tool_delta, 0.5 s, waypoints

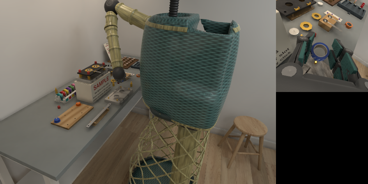R -126 618 1336, -2 53 85, 100 1 2, 44. Base. Camera 1575, 1 49 87, 100 -2 0

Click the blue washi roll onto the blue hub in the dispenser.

R415417343535501478487 B500500500
